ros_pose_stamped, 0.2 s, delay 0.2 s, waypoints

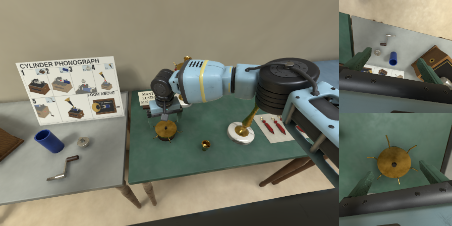R 558 -49 97, 0 1 -100, -11 99 1, 110. L 399 421 328, 0 0 -100, 0 100 0, 110. Base. Camera 174 -12 587, 66 -10 -75, -15 -99 0
right_pose: {position: {x: 0.5580, y: -0.0491, z: 0.0966}, orientation: {x: -0.055, y: 0.998, z: 0.004, w: 0.002}}
right_gripper: {position: 0.1100}
left_pose: {position: {x: 0.3993, y: 0.4207, z: 0.3282}, orientation: {x: -0.001, y: 1.000, z: 0.000, w: 0.000}}
left_gripper: {position: 0.1100}
base: {forward: 0.0000, left: 0.0000, turn_left: 0.000}

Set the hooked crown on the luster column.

right_pose: {position: {x: 0.5641, y: -0.0530, z: 0.0635}, orientation: {x: -0.055, y: 0.998, z: 0.004, w: 0.005}}
left_pose: {position: {x: 0.3993, y: 0.4204, z: 0.3283}, orientation: {x: -0.001, y: 1.000, z: 0.000, w: 0.000}}
base: {forward: 0.0000, left: -0.0001, turn_left: 0.000}
